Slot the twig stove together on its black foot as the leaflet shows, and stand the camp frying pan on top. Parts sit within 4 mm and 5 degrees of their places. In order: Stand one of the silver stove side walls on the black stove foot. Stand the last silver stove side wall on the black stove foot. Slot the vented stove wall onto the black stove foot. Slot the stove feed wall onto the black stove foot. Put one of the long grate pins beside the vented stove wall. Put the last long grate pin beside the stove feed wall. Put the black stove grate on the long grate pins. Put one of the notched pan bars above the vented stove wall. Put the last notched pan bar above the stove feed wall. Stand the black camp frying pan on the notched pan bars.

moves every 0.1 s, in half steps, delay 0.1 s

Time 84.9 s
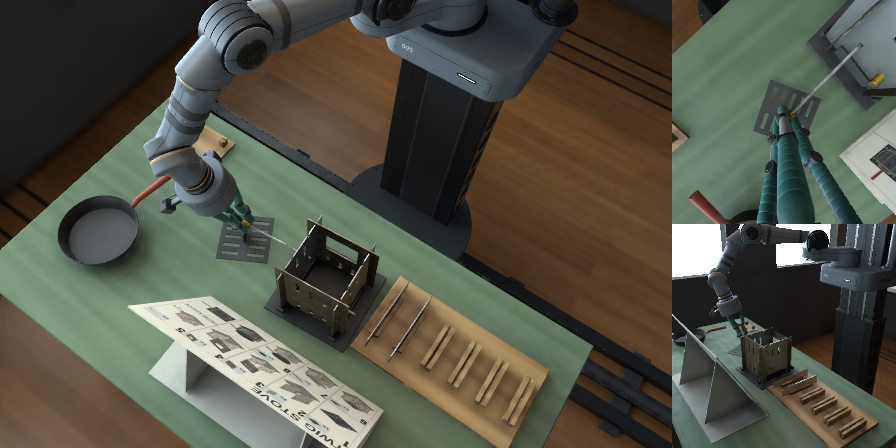C560 R460785413531595510582479447016e466669428

R524500485
R538500477
R546500472
R549500471
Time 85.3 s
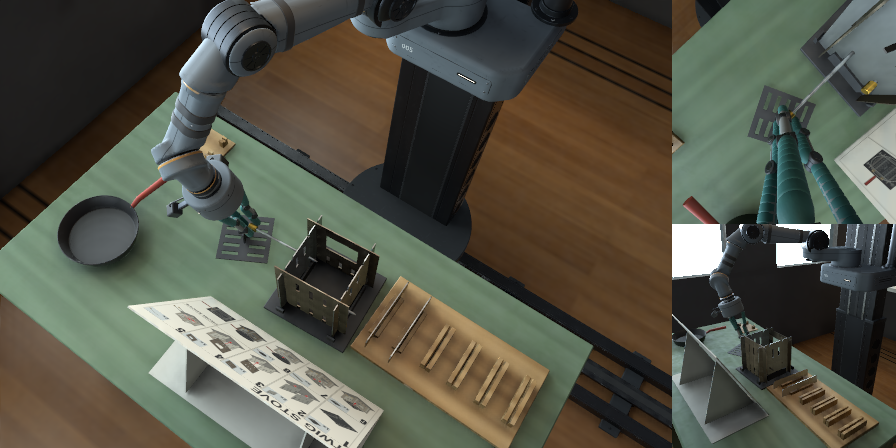C560 R464785410531595510582479447016e469667425

R548498473
R549500471
R546500472
R538500476
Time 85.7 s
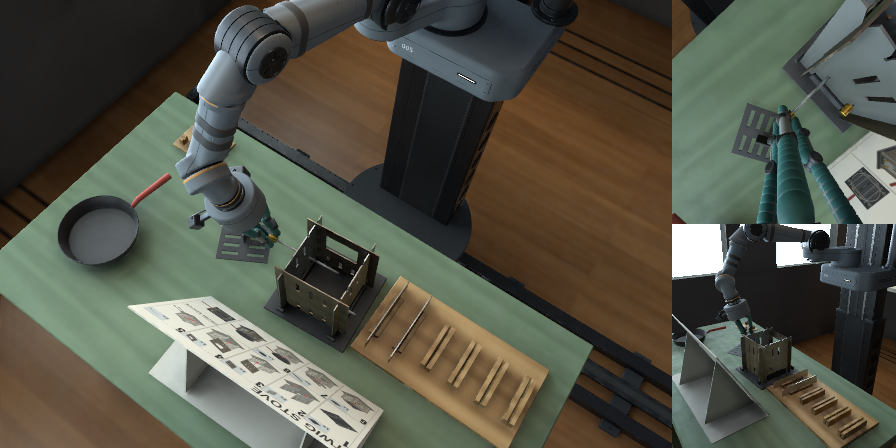C560 R475785404531595510582479447016e474664418

R530500481e517498493
R520500490e510500501
R510498495e505498498
Re499500496
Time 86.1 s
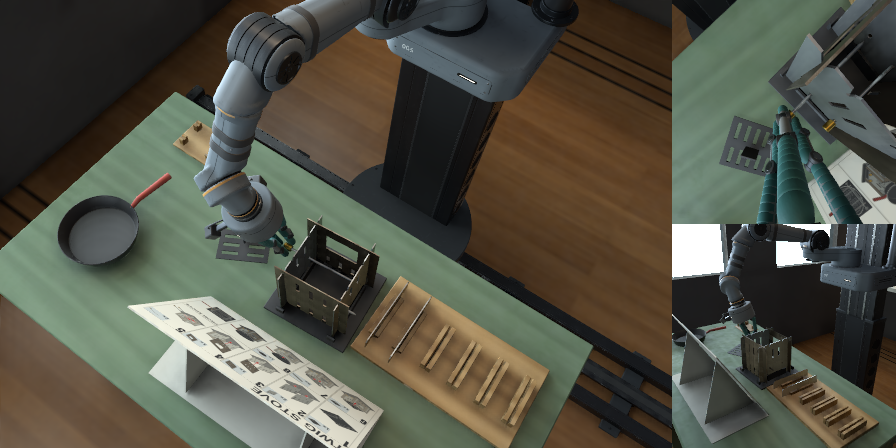C560 R482785400530595511582480447016e479664415

hold
hold
R499500502
R499500502498500499500
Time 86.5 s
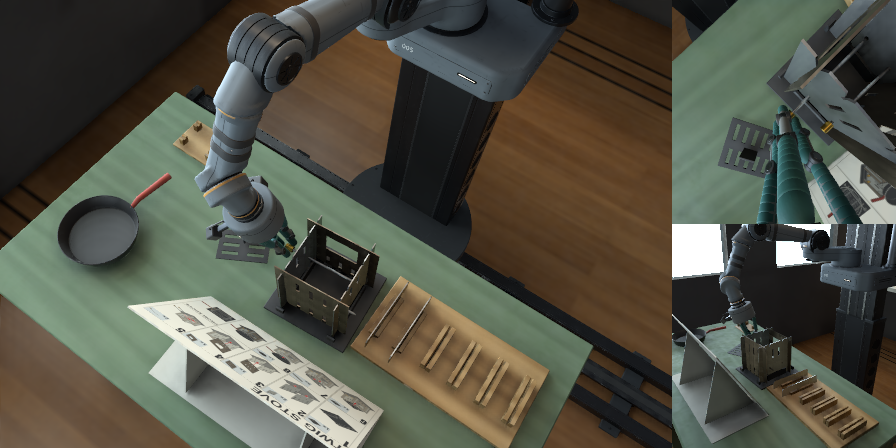C560 R483785399531595510582479447016e479663415

R500500500
hold
hold
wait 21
R504500499502500501500
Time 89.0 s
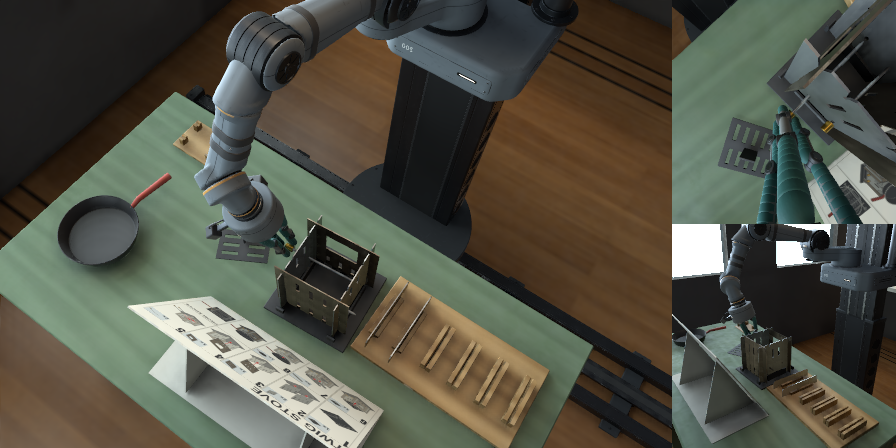C560 R483785399531595510582478447016e478663415

R508500496
R510498495
R510498495
R508500494
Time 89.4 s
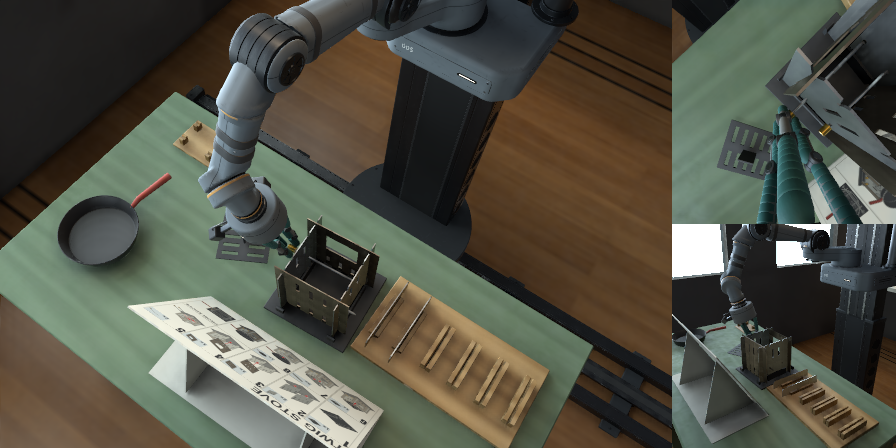C560 R484784399531595511582479447016e480663414

R508500494
R508500494
R508500494
R508500496
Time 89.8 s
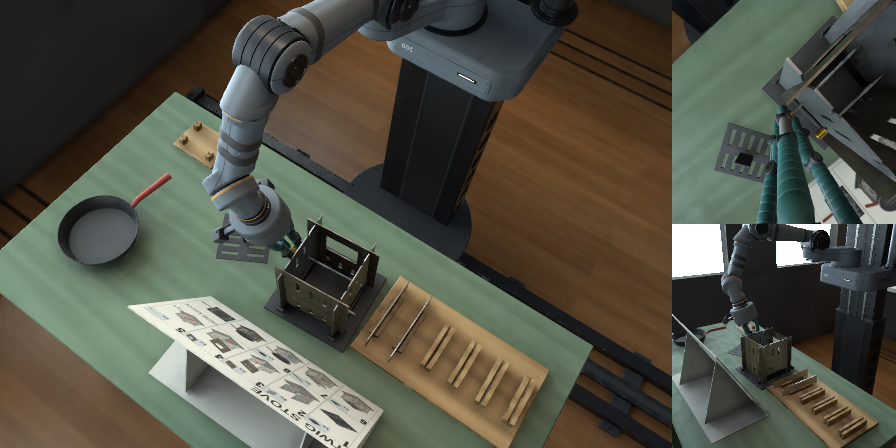C560 R486785397531595511582479447016e481663413

R510500497
R510498495
R508498494
R508500494
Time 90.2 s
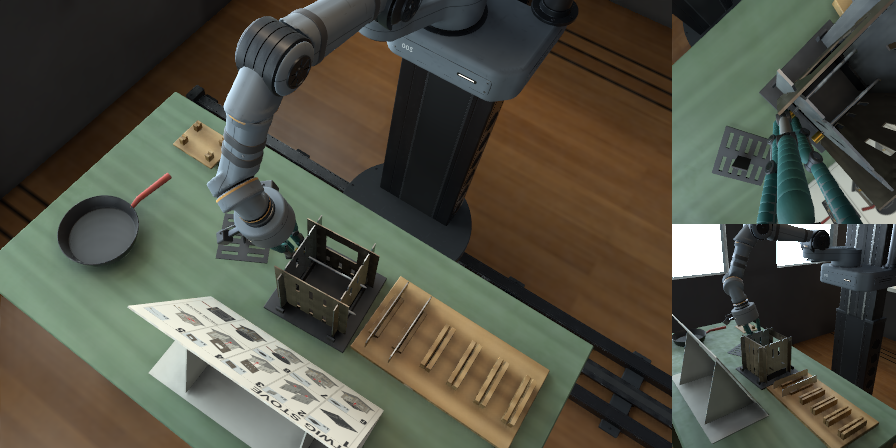C560 R488784397531595511582479447016e482662412

R508500494
hold
hold
hold
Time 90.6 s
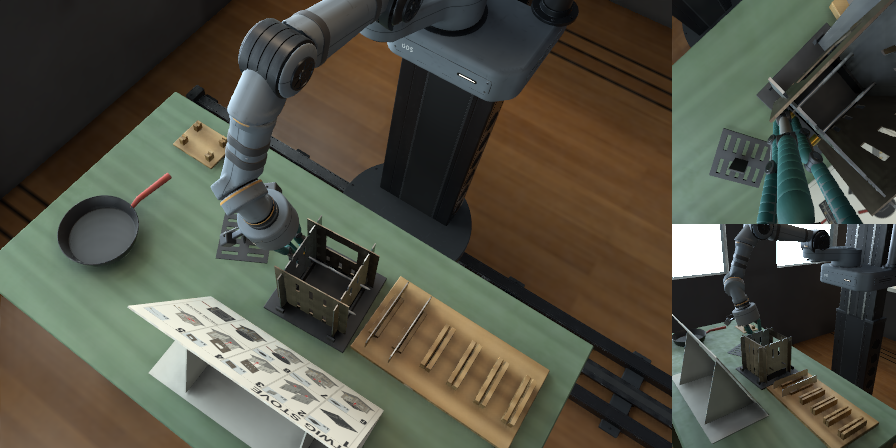C560 R489784396531595511582479447016e483662411

hold
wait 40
R500500500500500500510
R500500500500500500509
hold
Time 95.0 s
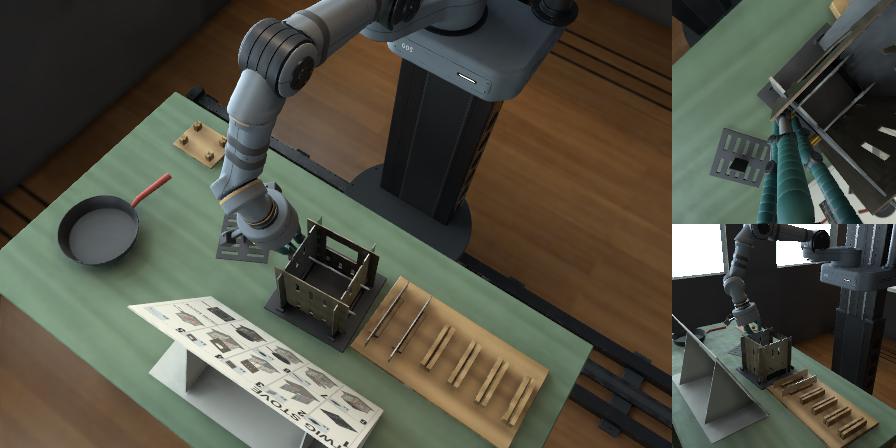C560 R489784396531595511582479447018e483662411

hold
R498498499
R494482498
R488468498499500502505
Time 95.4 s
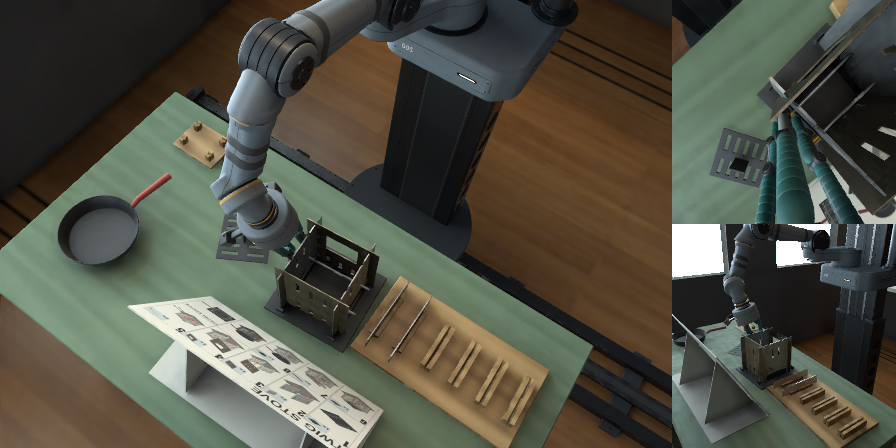C560 R489784396531595511582479447026e483662411

R474468508494494506500
R464474519488486510500
R455488526482482515500
R451500529479478518500
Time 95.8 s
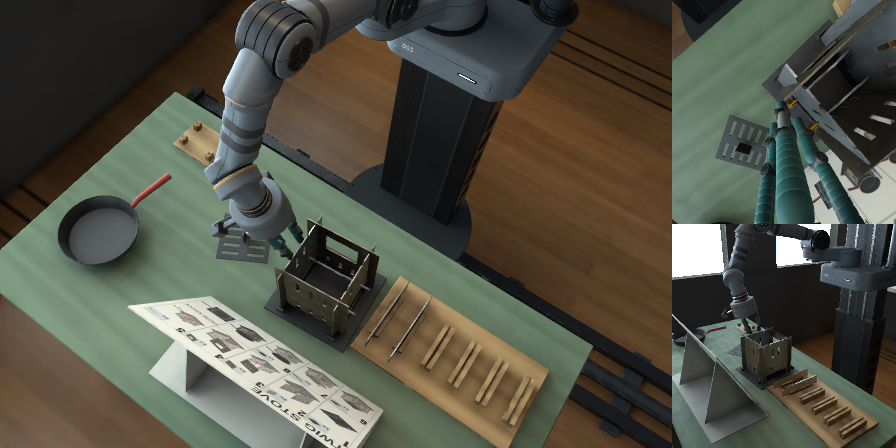C560 R484778397526596507586480452031e482655415

R451504531476478519500
R451504531476478521500
R450504533477478522500
R449504535478478520500
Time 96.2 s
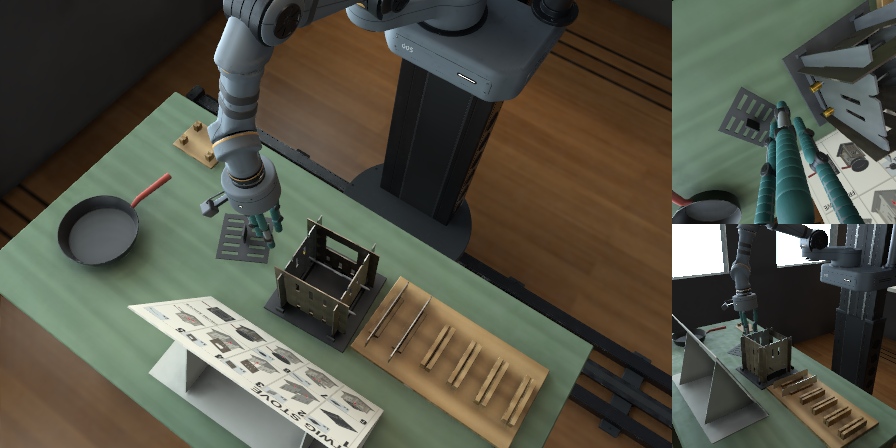C560 R473778403512599492595487471031e478650426

R452506534479478518500
R460508530479480516500
R475516517485486512500
R489524507492492506500
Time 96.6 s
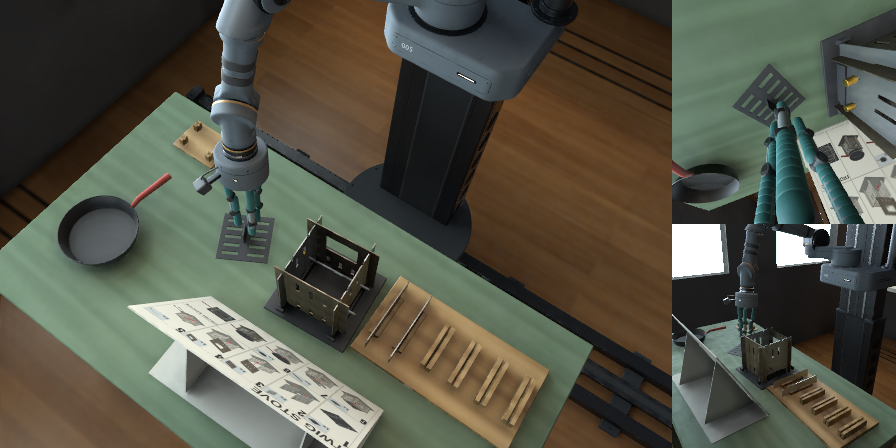C560 R462780411500598478599498488031e477653446

R494522498
R497514497
hold
hold
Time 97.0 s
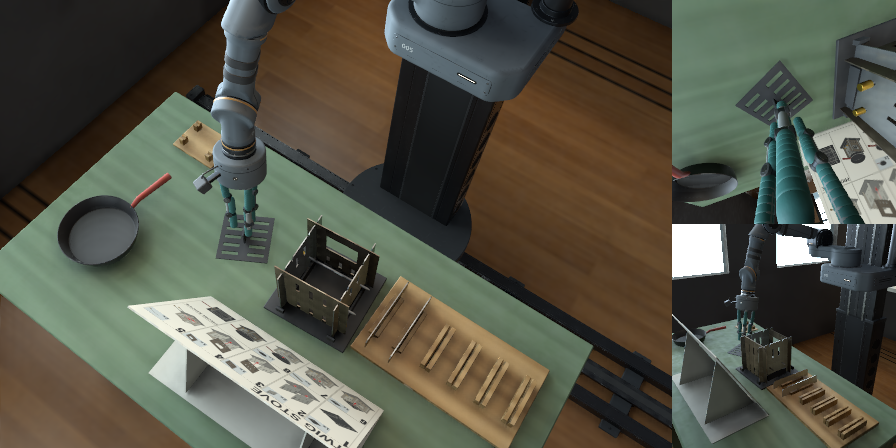C560 R461784412498597475600500491031e478659450

R500500500
hold
R500502500
R499514496
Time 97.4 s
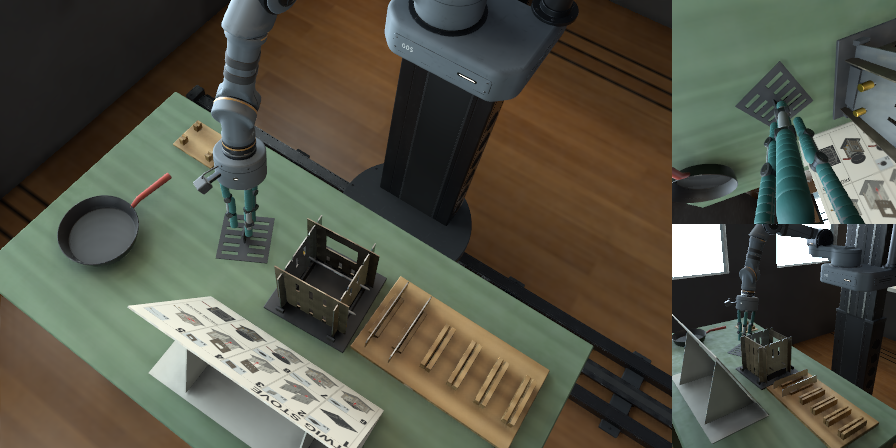C560 R461785412498597475600500491031e478659450

R498528493498500499500
R498536493
R499534497500502500470
R501522498
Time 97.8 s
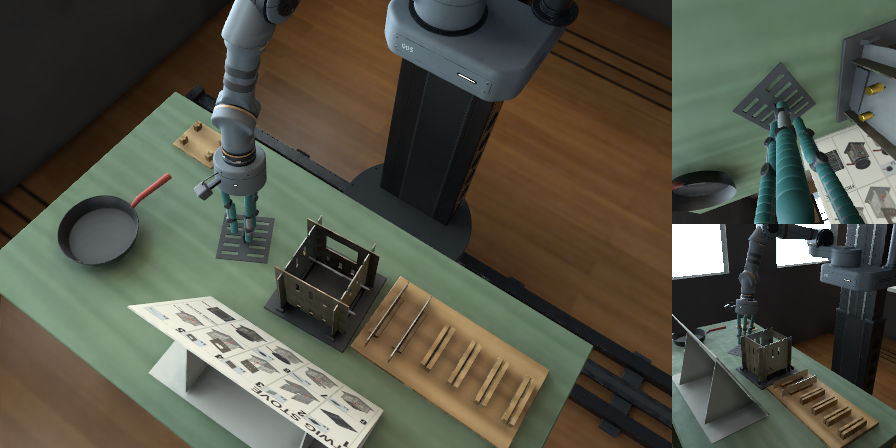C560 R461790411499597474600499491031e477665450

hold
R500500500
hold
hold
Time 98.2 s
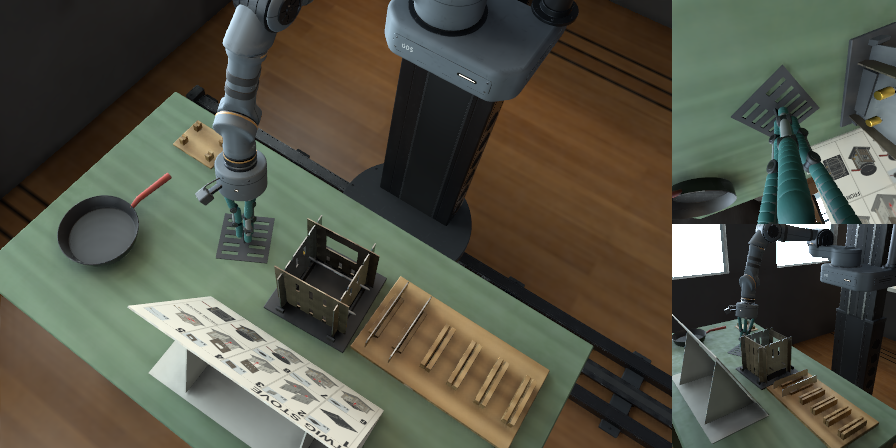C560 R461793411498597475600499490011e478667449

R500484500
R500468500
R500452500
R501440503
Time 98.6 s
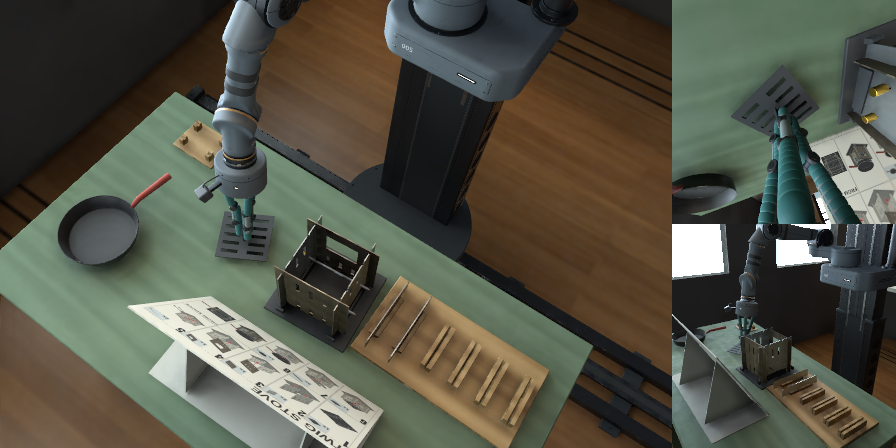C560 R461789411498597474600499490010e478664450

R499420502
R500406500500498500500
R505398498500496500500
R513398492500492500500
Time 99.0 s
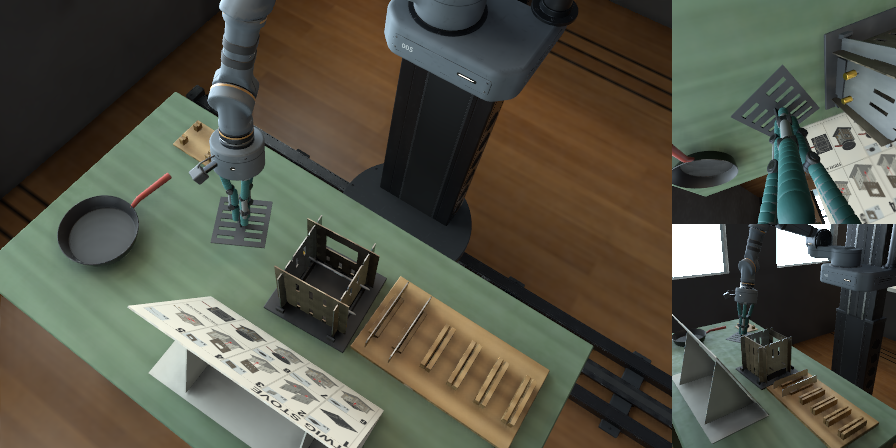C560 R460773411498596474600500491009e479648451

R528412482503482499500
R540430472503472499500e531444490
R547458464502466501500e532474488
R549478464500464500500e523488478
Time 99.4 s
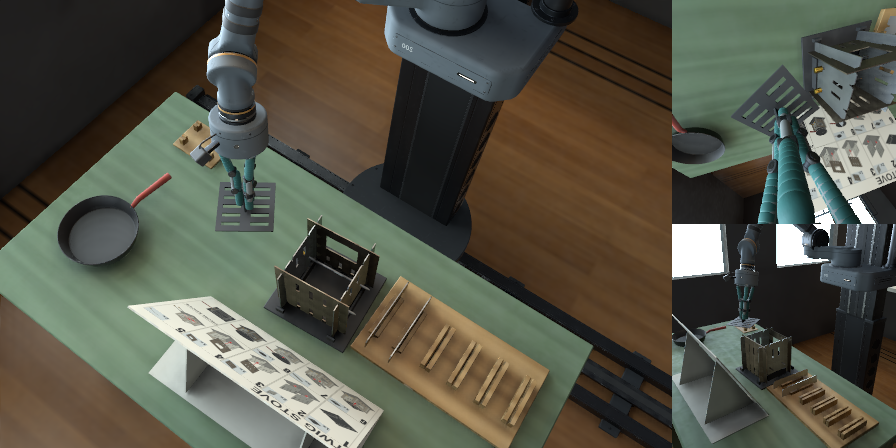C560 R465755408501596474600499501009e484631450

R549486464498464499500e518496479
R549490464498464499500
R549490464500464500500
R551490465500462500500
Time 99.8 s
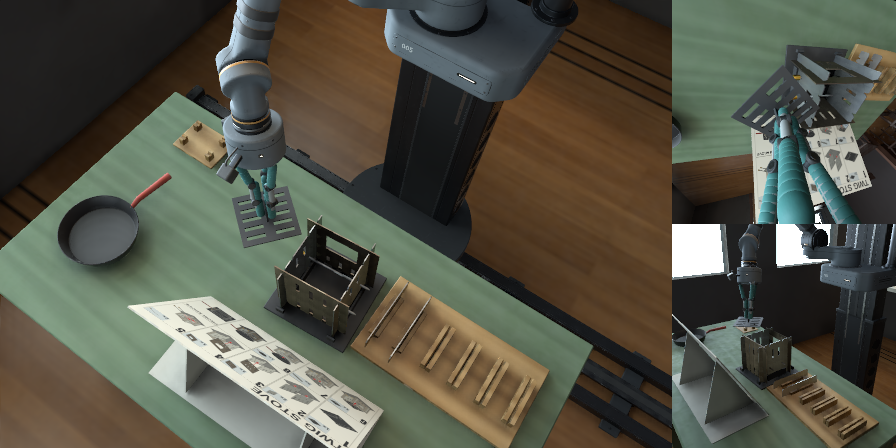C560 R476750399508597475595500531009e489629446

R550490462500462500500
R549490464500464500500
R548490466498464499500
R549490464498464499500
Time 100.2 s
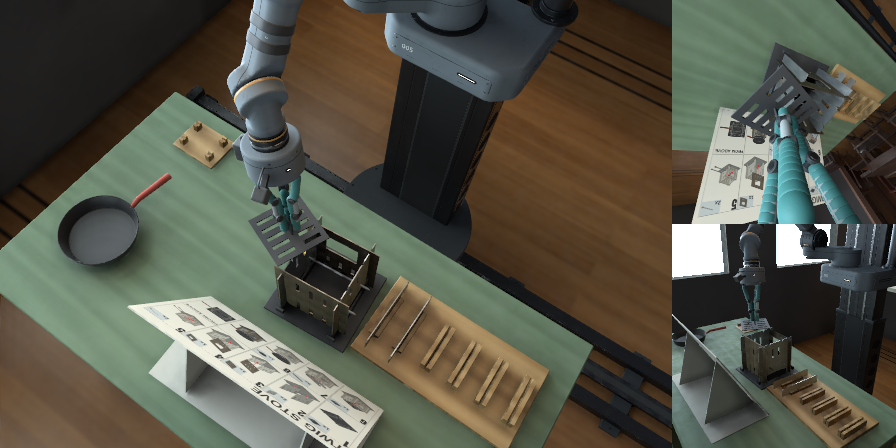C560 R488748392515597479582499557009e494629439

R549490464500464500500
R547490464500466500500
R544492467498468499500
R539496474498470499500
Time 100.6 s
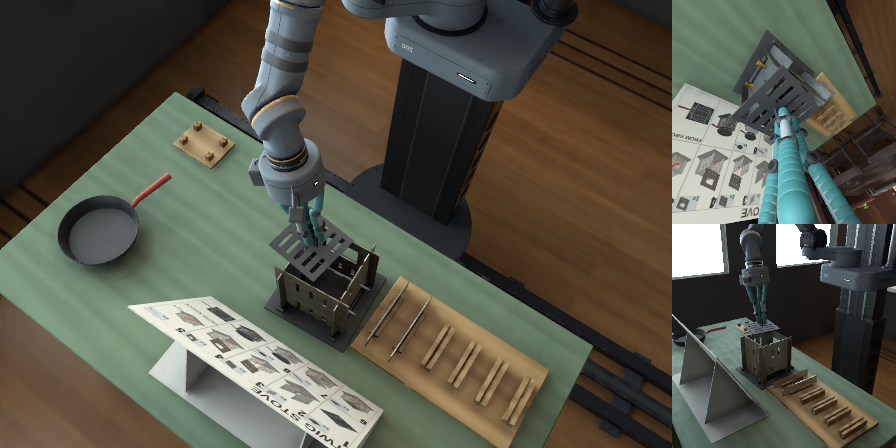C560 R498746384520597484564499577009e499630432

R526510482500480500500
R512522490500490500500
R504520495
R500510500
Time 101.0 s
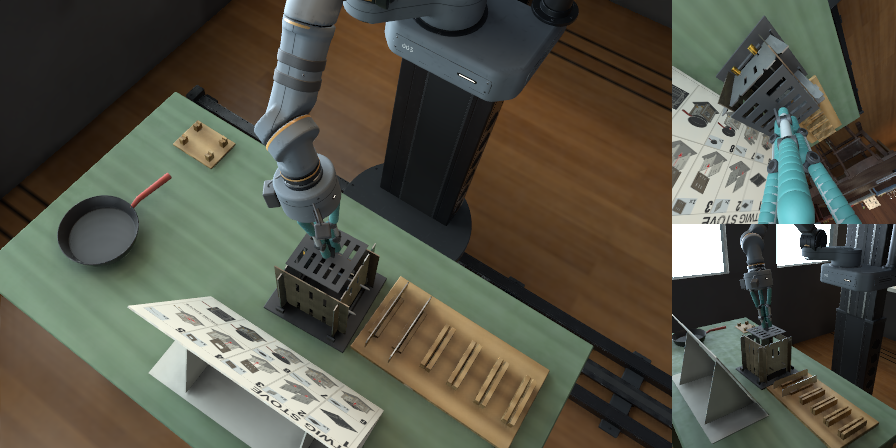C560 R504749379523597488550499586009e501633426

hold
hold
hold
hold
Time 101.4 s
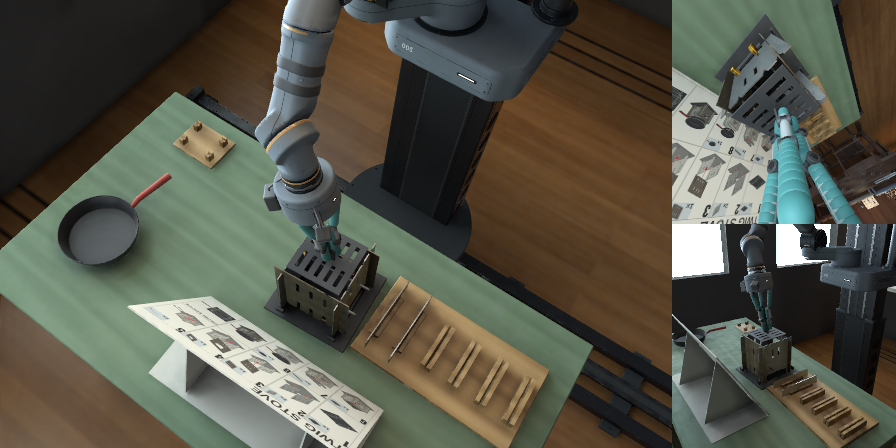C560 R505750379523596487550500586009e501634426

R500510500
R500522500499500502500
R500532500
R500538500
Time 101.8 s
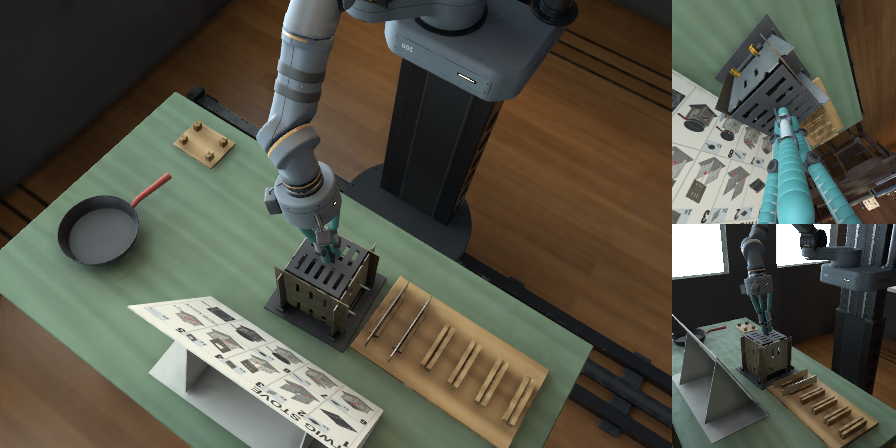C560 R505754379522597487550500586009e500635425

R500550500
R498558499500500500500
R500562500
R500560500
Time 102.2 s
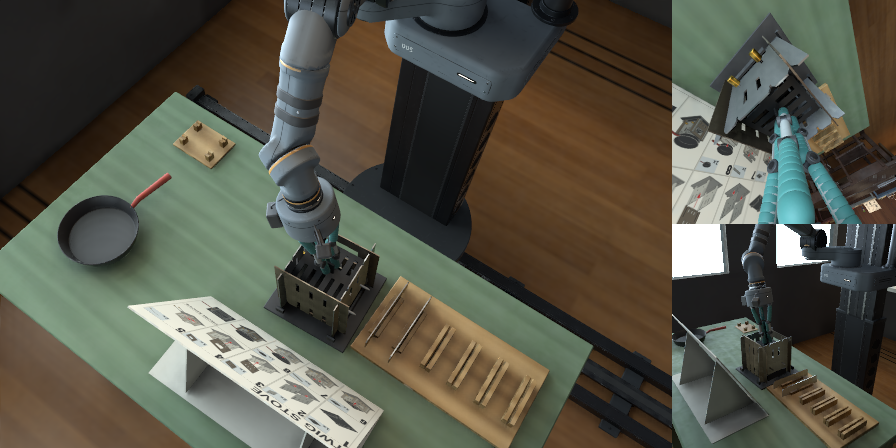C560 R505766379523597488550499587009e499643420

R499550502
R500538500
R500528500
R500518500
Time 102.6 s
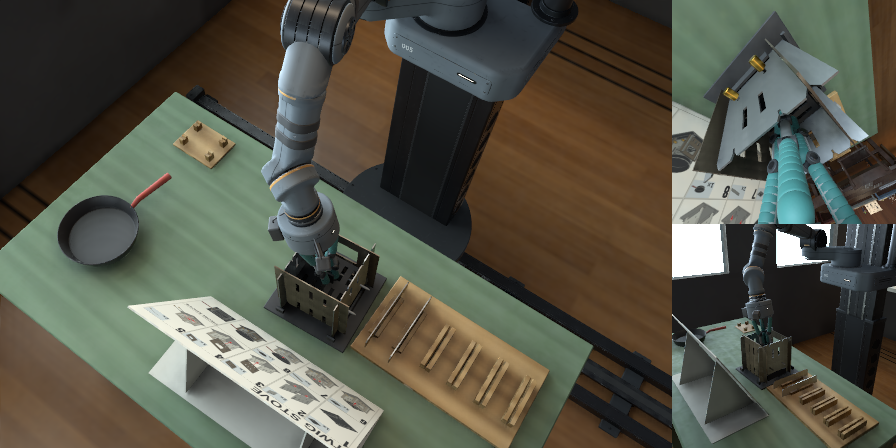C560 R505776379523597487550500587009e497653417

R499508502
hold
hold
R500500500
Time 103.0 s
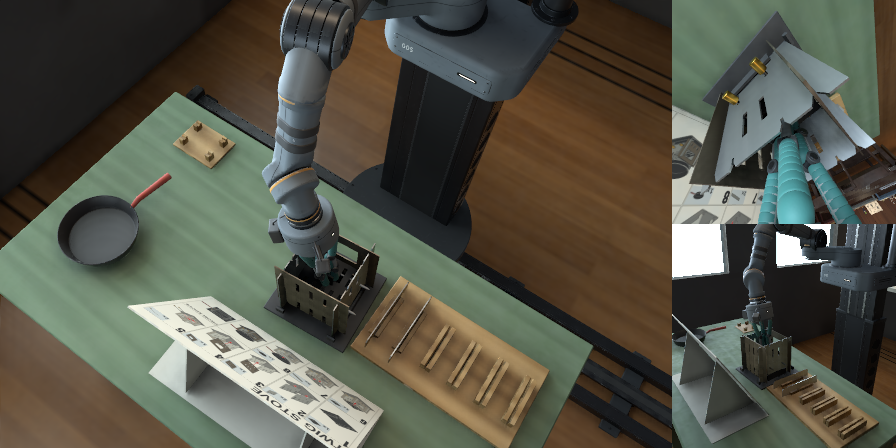C560 R505778379522597487550500586009e497655416

R500502500500500500511
hold
hold
hold
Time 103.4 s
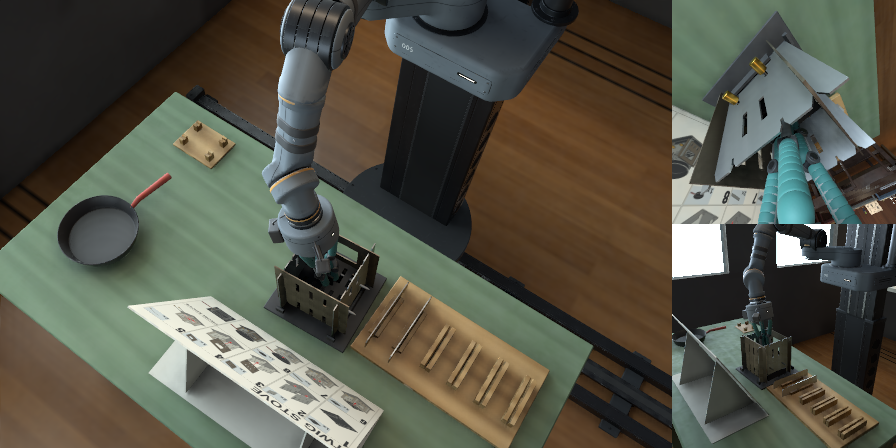C560 R505778379522597487550500586009e497655416

hold
hold
hold
hold
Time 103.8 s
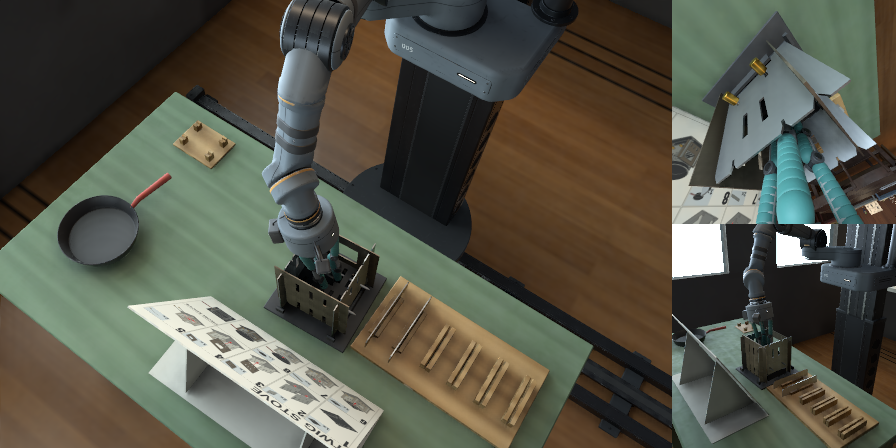C560 R505778379522597487550500586021e497655416

R500496500
R500482500e502488507
R500462500e505474517
R500442500e507456517
R501430503
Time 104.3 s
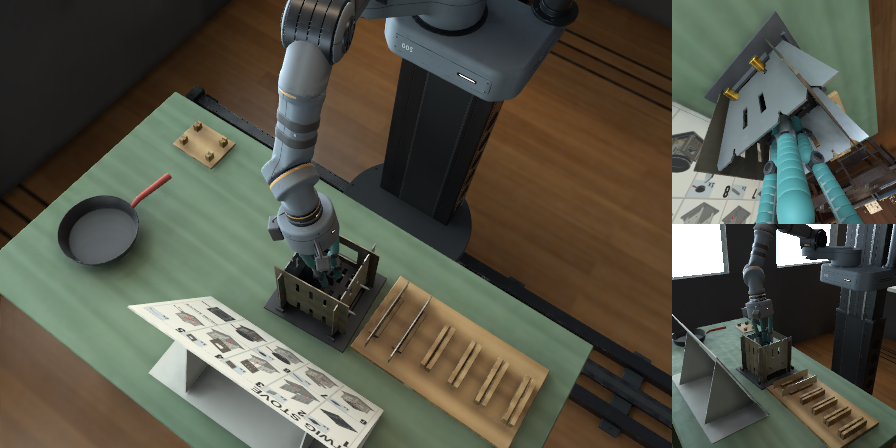C560 R504774379522597487550500586021e498652418

R502426501
R504428499500498500500
R522444493492492506500
R540464484481488510500
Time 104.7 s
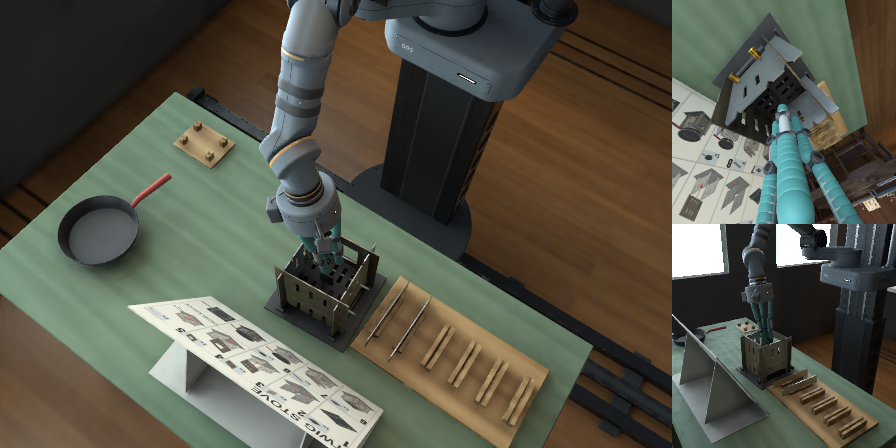C560 R505758379522597486550501587021e500639423

R552476478476484515500
R557482478474482518500
R556486480477484522500
R554486481480486527500
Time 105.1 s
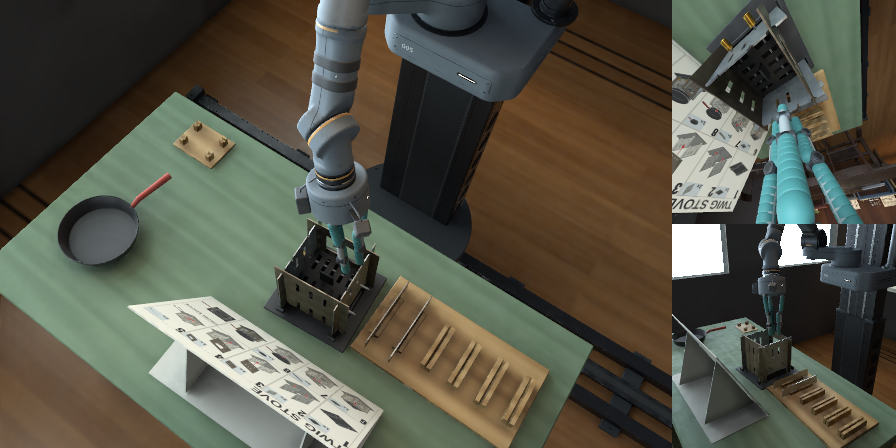C560 R515752375514595472538521590021e510633430

R552488478485486531500
R550488478490488533500
R549490477496488535500
R547496483500490536500
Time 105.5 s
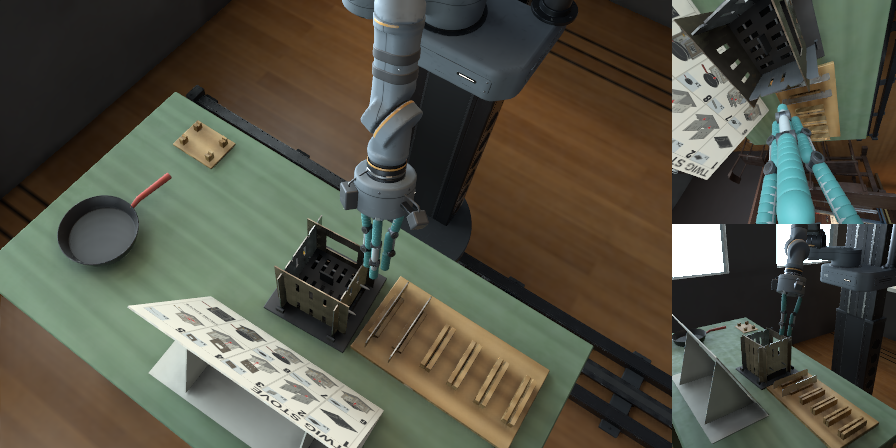C560 R527749371497592461522539589021e526628427

R543518488504492537500
R538546490505494534500
R524578492503496522500
R510600495500498511500
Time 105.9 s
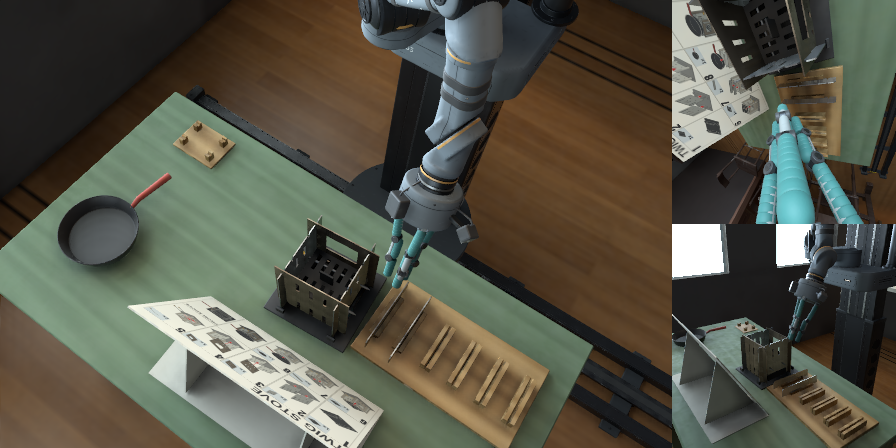C560 R536752368476589461505542591021e548629411

R500604500501500504500
R499594502
R502572501
R502548501
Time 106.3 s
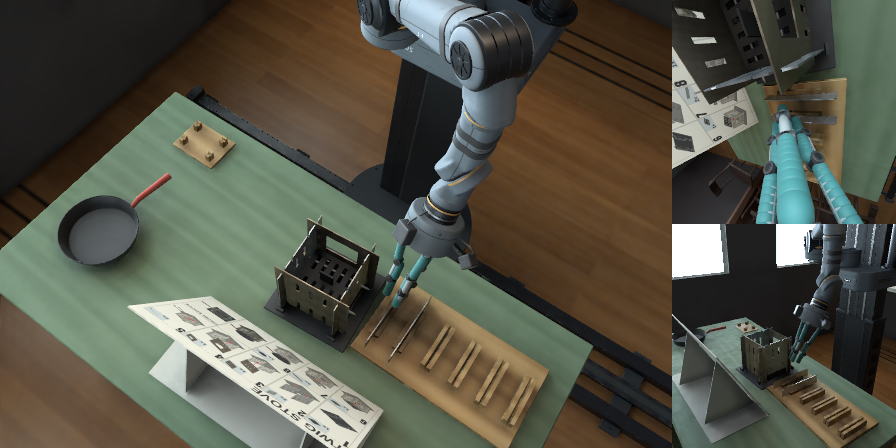C560 R537774367471587461502541591021e555650401

R500528500
R500514500
R500506500
hold
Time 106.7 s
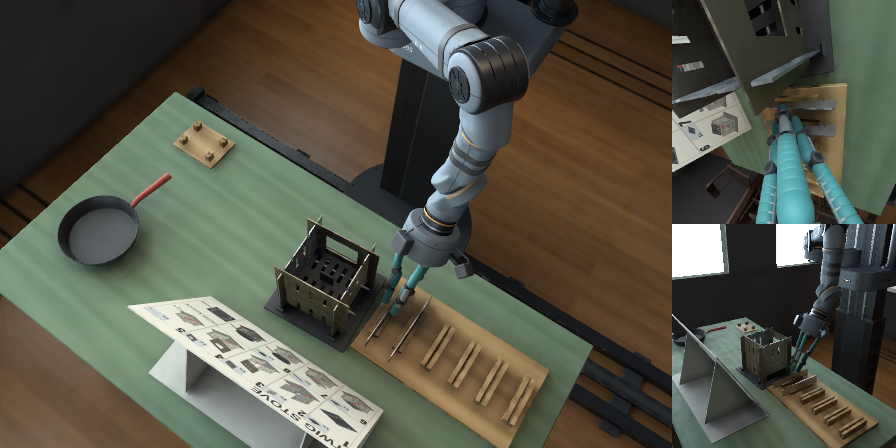C560 R537781367471587461502541591021e556657400

hold
hold
R495512496
R490524492501500498500
R492532493
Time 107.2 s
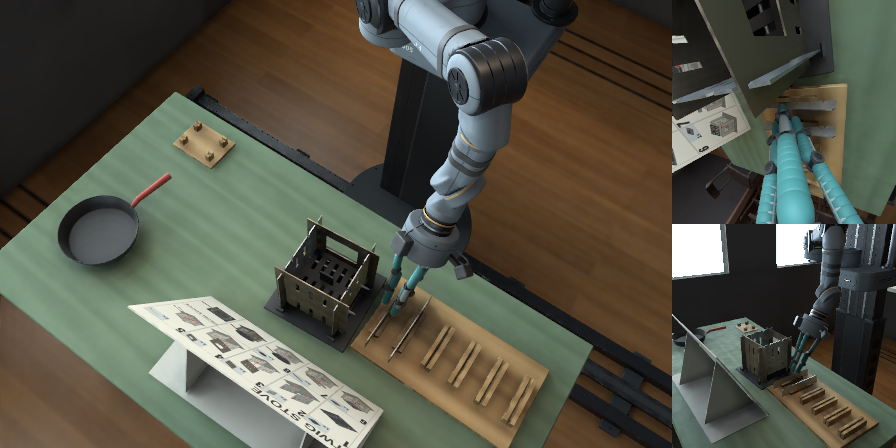C560 R537782367472588461502541591021e555658399

R494532498
R498520499
R502508501498500499480
hold
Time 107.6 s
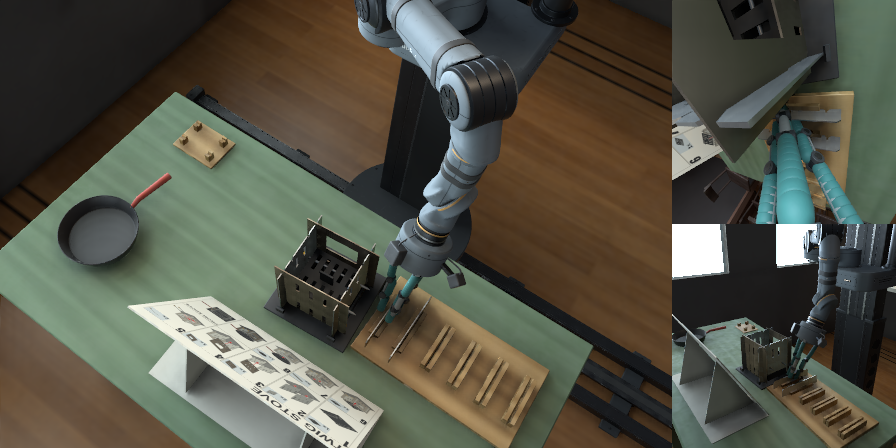C560 R535788366472588461502541591021e554664398

R500502500
hold
hold
R500484500
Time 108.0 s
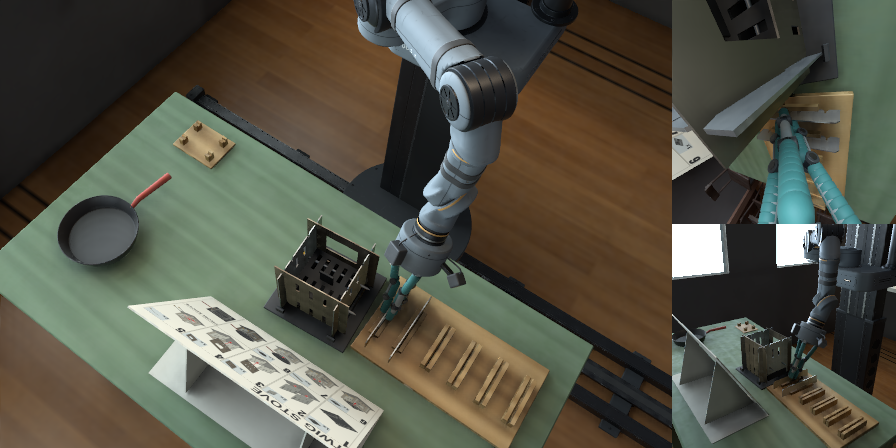C560 R536789366472588461502542591007e554665398

R500466500
R500450500
R498438499
R500420500
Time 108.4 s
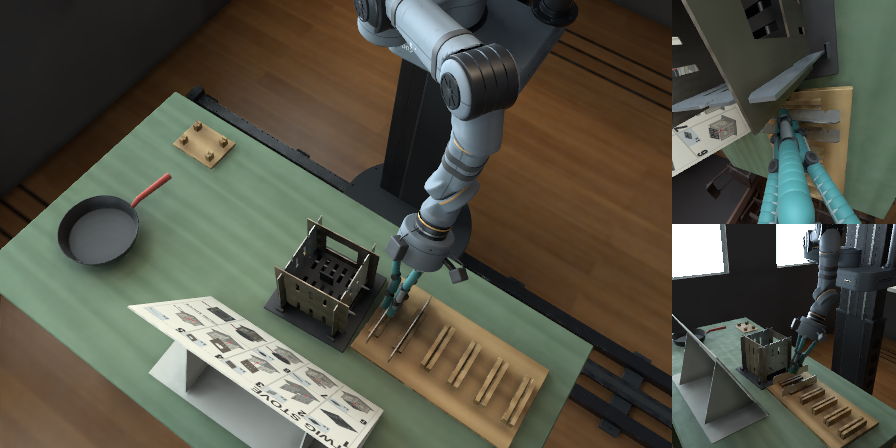C560 R536784366473588460502542591006e553658400

R499402502
R495394502502496501500
R491396501501490503500
R480418501499478502500
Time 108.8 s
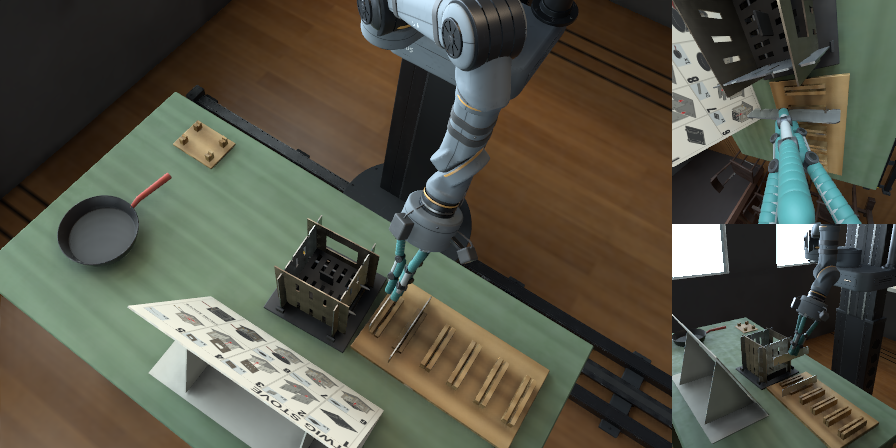C560 R535761366474588460501541591006e550638406

R473446505499468502500
R468472506500462500500
R469488504500462500500
R471496503501462498500
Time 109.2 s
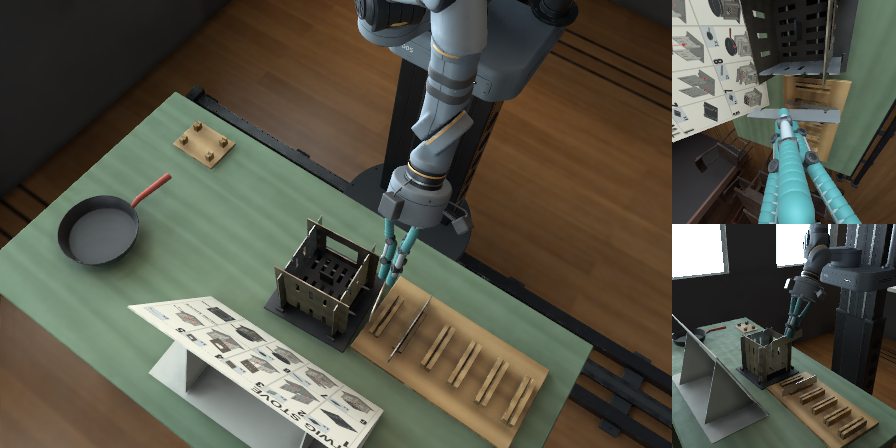C560 R530748367482588455481541589006e539627416

R473496505501462498500
R472496507501462498500
R472496507498464499500
R471496504498466499500
